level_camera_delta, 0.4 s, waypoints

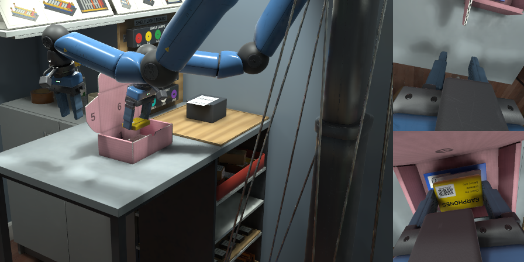R -187 530 1579, -20 97 11, 51 0 86, 80. L -355 456 1426, 9 99 13, 87 -2 -50, 41. Base. Camera 627, 1 33 94, 100 -2 0

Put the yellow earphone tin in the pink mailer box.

R501547499501501500514 L500500500 B500500500
